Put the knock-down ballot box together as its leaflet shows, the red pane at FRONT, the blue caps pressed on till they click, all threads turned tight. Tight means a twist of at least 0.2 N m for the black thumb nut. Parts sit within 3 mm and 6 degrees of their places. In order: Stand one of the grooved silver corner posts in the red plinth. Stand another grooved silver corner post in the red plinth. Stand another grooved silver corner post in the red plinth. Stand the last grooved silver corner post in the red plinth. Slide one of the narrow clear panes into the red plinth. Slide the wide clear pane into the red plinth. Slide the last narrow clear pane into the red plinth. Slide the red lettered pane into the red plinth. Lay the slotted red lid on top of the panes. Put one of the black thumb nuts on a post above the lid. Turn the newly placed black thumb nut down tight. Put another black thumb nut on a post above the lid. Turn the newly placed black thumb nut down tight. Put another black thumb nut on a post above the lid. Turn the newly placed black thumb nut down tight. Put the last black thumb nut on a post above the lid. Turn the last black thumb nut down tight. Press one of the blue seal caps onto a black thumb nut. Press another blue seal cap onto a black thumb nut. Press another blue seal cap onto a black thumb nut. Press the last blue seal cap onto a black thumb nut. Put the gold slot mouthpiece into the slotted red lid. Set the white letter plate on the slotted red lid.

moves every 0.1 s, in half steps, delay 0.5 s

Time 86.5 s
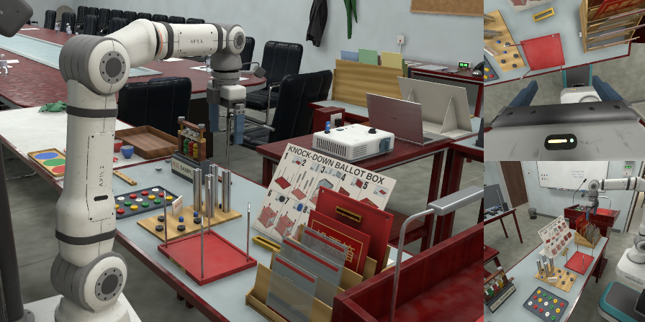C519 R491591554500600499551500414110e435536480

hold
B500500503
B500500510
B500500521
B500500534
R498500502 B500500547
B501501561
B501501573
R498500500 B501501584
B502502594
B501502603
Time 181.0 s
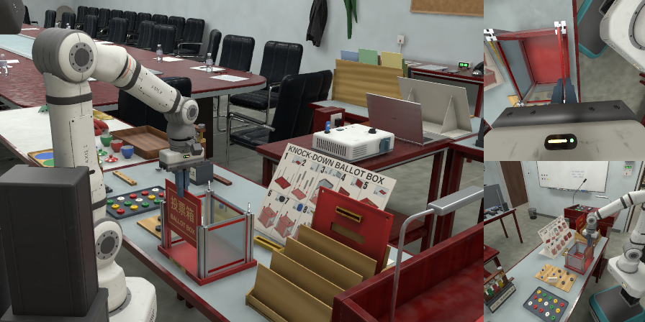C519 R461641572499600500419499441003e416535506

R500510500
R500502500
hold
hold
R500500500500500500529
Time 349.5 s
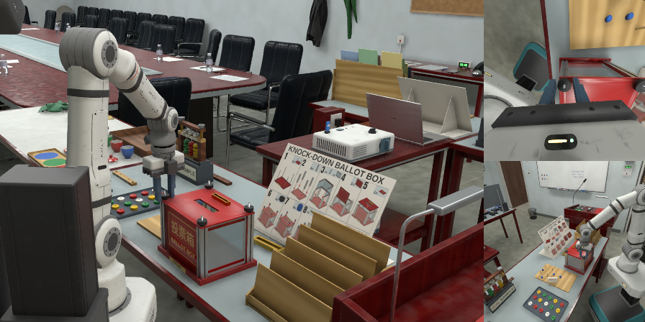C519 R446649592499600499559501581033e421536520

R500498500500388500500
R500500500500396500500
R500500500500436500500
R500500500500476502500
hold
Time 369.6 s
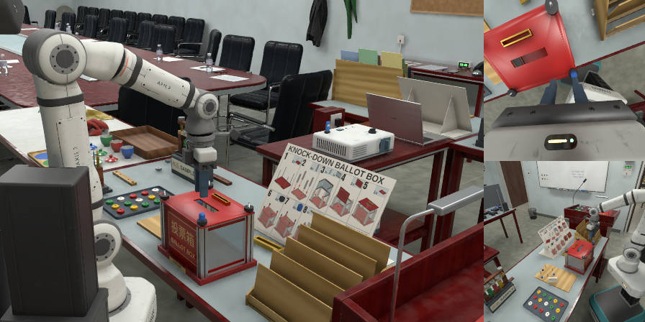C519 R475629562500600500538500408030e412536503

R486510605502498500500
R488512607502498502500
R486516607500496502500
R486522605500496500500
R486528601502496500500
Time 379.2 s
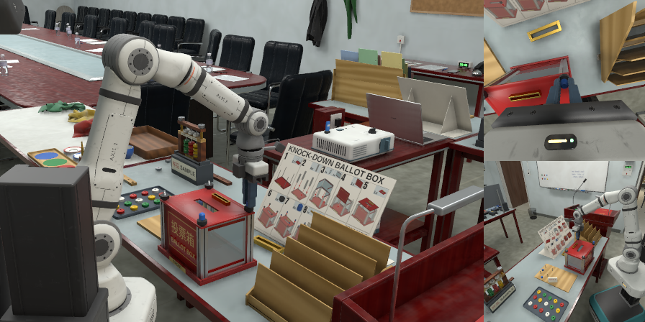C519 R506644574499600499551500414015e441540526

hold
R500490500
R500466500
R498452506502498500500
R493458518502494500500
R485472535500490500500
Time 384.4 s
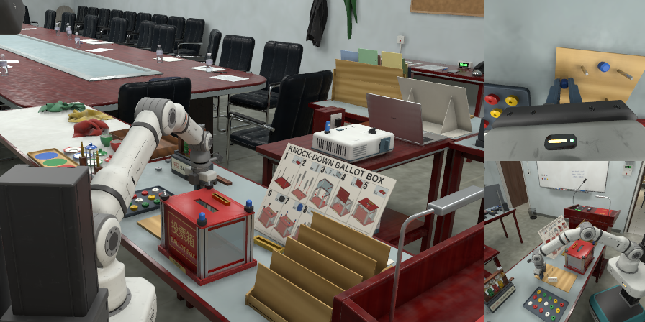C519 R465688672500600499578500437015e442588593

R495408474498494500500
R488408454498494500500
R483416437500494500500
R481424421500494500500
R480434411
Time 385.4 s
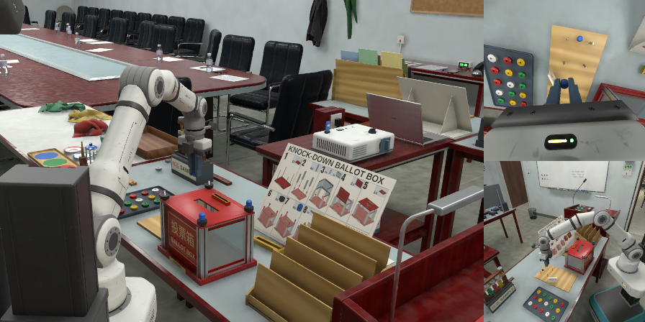C519 R461652654500600500581500442015e436559570

R474470393498496500500
R474472393498496500500
R476476395
R476482399498496500500
R478490411498494500500
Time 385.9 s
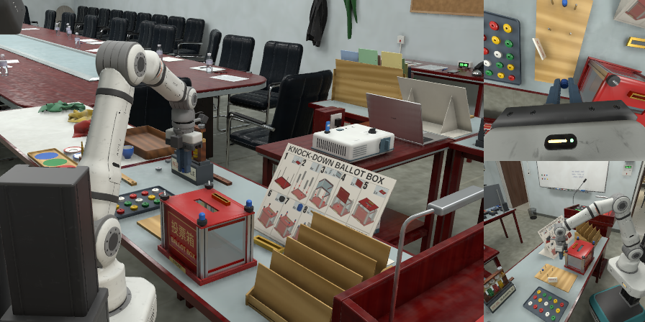C519 R454640626500600500583500445015e429543545

R483500429
R488516452498496500500
R493530472
R497530486500496500500
R500516496
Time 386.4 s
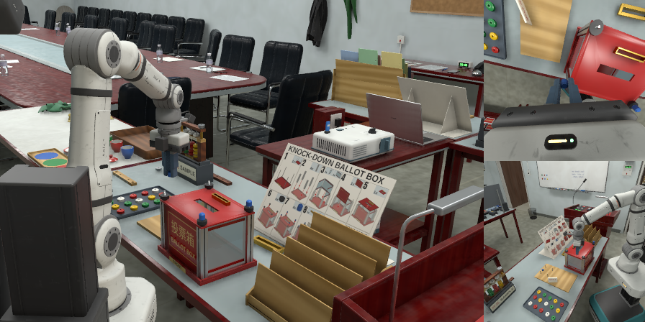C519 R448635599500600500586500448015e421536519

hold
hold
hold
R500504500
R498510500
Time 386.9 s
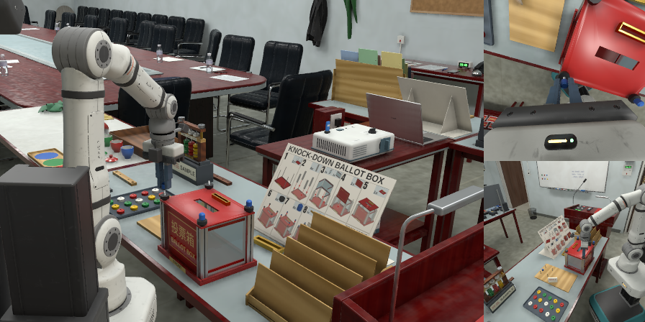C519 R446640592500600499587500451015e420536515

R498510500
R500508500
R500508498
R500508500
R500504500
hold
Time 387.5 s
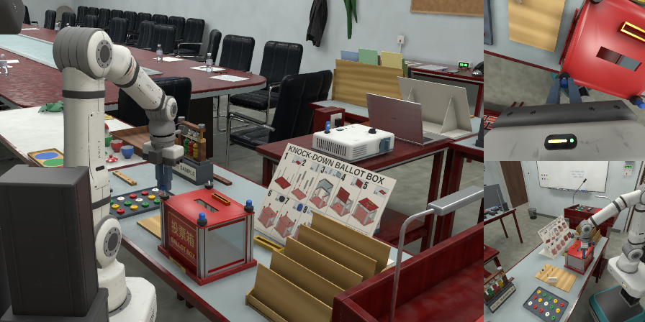C519 R446642592500600499587500451015e420536516

hold
R500504500
R500510500
R500514500
R500514500
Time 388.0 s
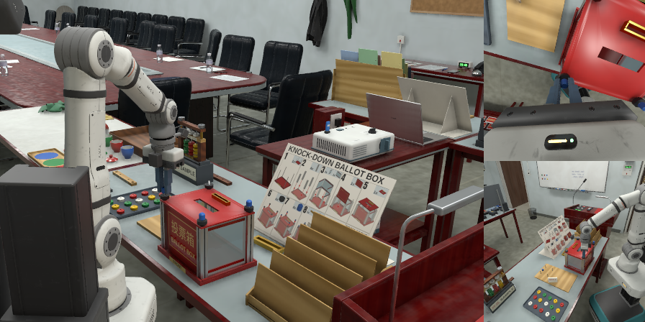C519 R446643592500600499587500451015e420536517

hold
hold
R500504498
R500496498
hold
R500494498
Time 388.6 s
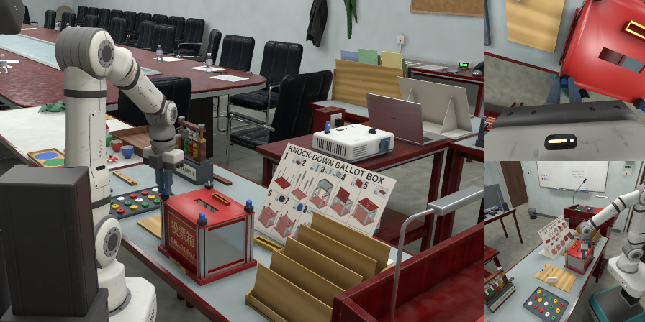C519 R446644592500600500587500451015e421536517

hold
hold
R500500500
hold
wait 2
R500500500500500500515
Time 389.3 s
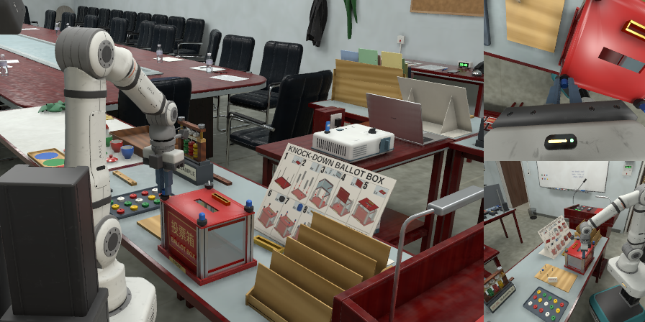C519 R446644592500600499587500451015e420536517

hold
hold
hold
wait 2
R500490498
R500466498500498500500
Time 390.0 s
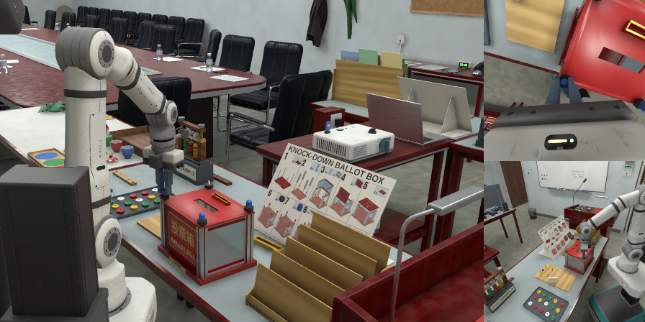C519 R446644592500600499587500451024e421536517

R502450506500494500500
R507458518500484502500
R515474533500476502500
R526490551500474500500
R535500567500476498500
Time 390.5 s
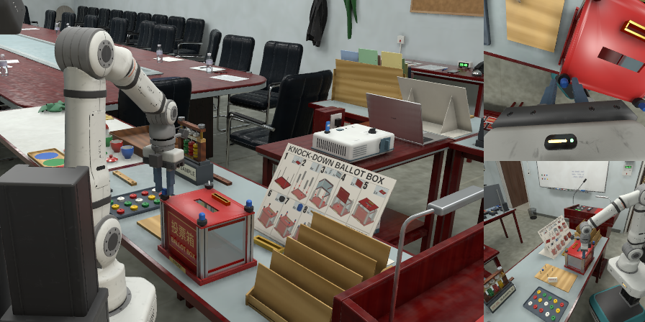C519 R446641592500600499587500451030e420536515

R543512582500478500500
R548518592500478500500
R550524596500480500500
R548528596500482500500
R548530594502484500500
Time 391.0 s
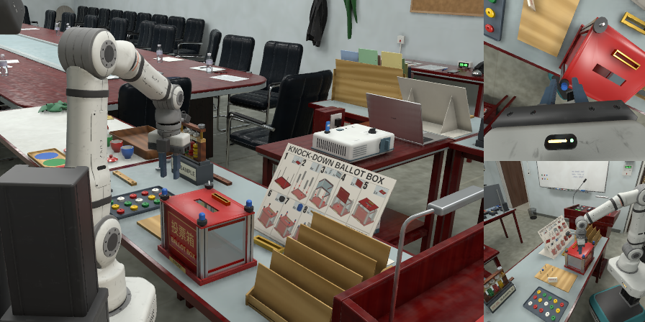C519 R451635602500600499595500469030e423537523

R548532594502484498500
R548534594502482498500
R546540592502480500500
R546546590502478500500
R544552586502476500500
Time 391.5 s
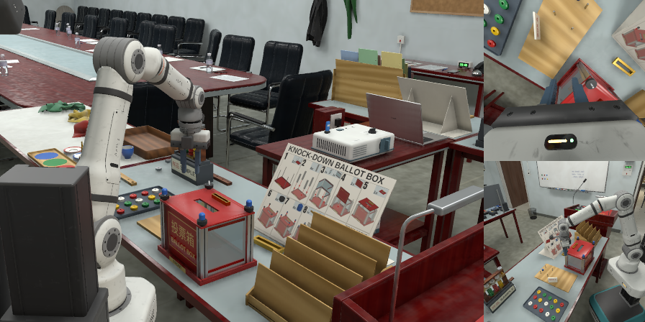C519 R464641628499600499599501487030e433545549

R541562580500474500500
R537572573502472498500
R530580559502470498500
R522582543502472500500
R513580523502476500500
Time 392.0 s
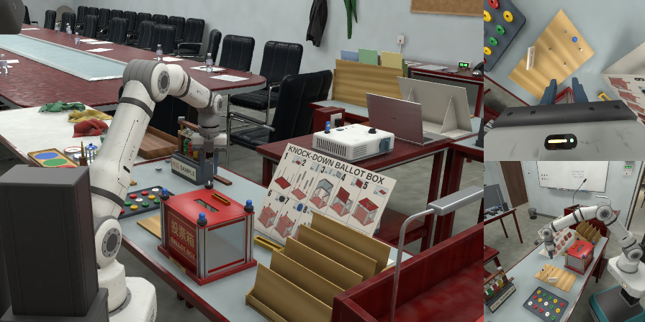C519 R476653652499600499600501507030e443563572

R504564510502482500500
R500532502
R500508502
R500500500
hold
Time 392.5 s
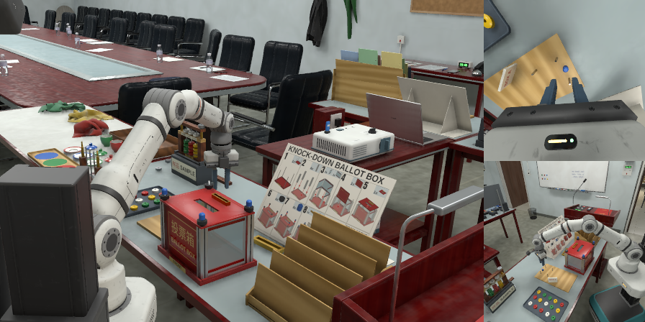C519 R484674666499600499595501532030e450582586

R500504500
R500516500
R500526500
R500530500
R498530500
R498532500
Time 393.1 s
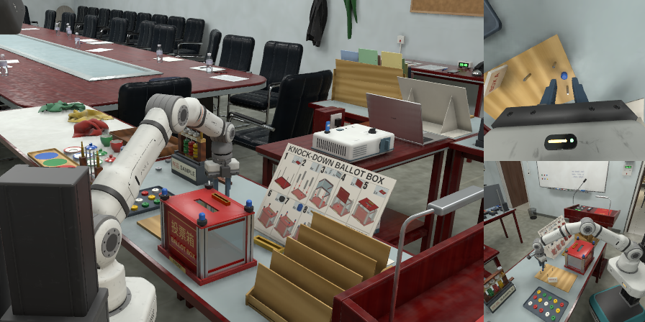C519 R484678666499600499594501535030e450584587

R500526500
R500514498
hold
hold
hold
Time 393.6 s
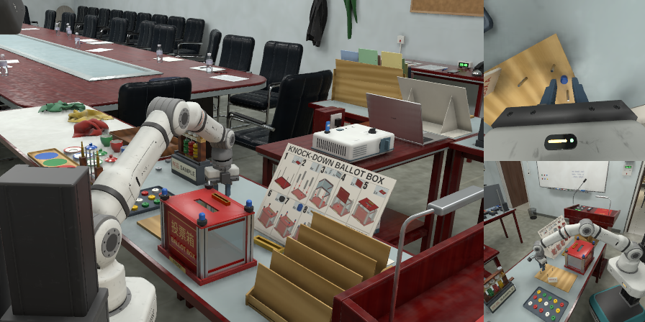C519 R484685666499600499594501535030e451587589

R500498500500498500470
hold
hold
hold
hold
hold
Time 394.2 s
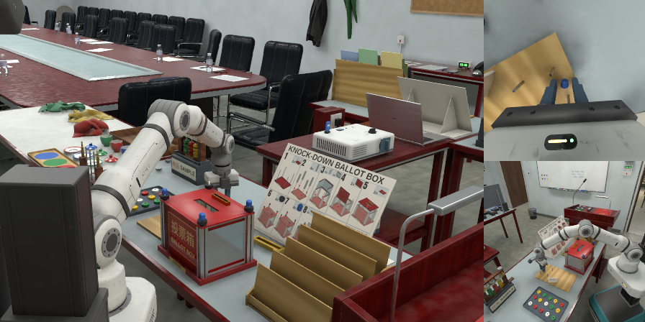C519 R483688666499600499594501535030e451588590

R500488500
R500460500
R500428498500502500500
R500404492500504500500
R497396482498506500500
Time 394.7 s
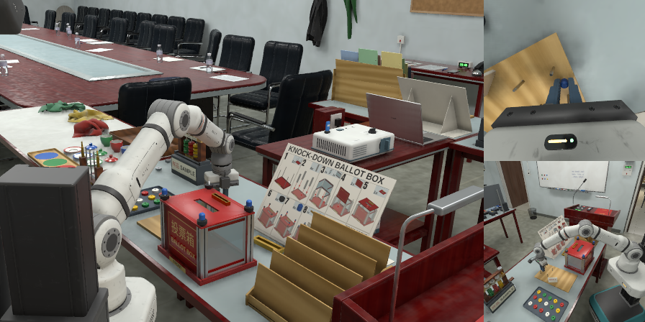C519 R483688666499600499593501536015e451588590

R495396464498506500500
R492404448500506500500
R489414432500506500500
R489424420498506500500
R488434412498506500500
